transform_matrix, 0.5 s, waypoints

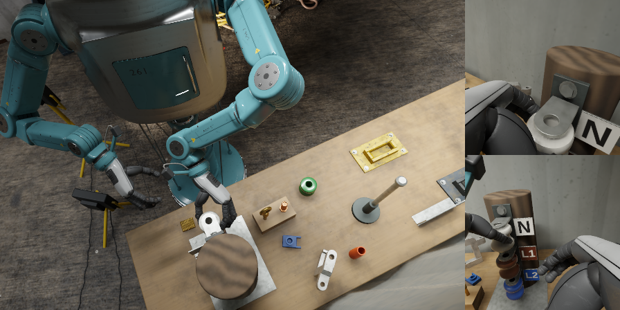R 380 -78 261, 7 70 -71, 100 -10 0, 61, tips 15 9 124, 21 84 126, 4 84 125. L 516 56 259, 64 -35 -69, -47 -88 1, 40, tips 15 -19 124, 21 -70 125, 5 -77 125. Base. Camera 717 131 1050, -43 2 -90, 21 97 -8
right matrix: 0.069 0.995 0.070 0.380 0.703 -0.098 0.704 -0.078 0.708 0.000 -0.706 0.261; gripper: 0.061; thumb: 0.015 0.009 0.124; index: 0.021 0.084 0.126; middle: 0.004 0.084 0.125
left matrix: 0.610 -0.473 0.635 0.516 -0.319 -0.881 -0.350 0.056 0.725 0.011 -0.689 0.259; gripper: 0.040; thumb: 0.015 -0.019 0.124; index: 0.021 -0.070 0.125; middle: 0.005 -0.077 0.125
base: 0.000 0.000 0.000

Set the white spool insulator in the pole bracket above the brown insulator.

right matrix: 0.069 0.995 0.070 0.380 0.703 -0.098 0.704 -0.078 0.708 0.000 -0.707 0.261; gripper: 0.062; index: 0.021 0.085 0.126
left matrix: 0.603 -0.472 0.643 0.502 -0.323 -0.881 -0.345 0.063 0.729 0.000 -0.684 0.259; gripper: 0.062; thumb: 0.015 -0.008 0.124; index: 0.021 -0.086 0.125; middle: 0.004 -0.089 0.125
base: -0.001 0.000 0.000
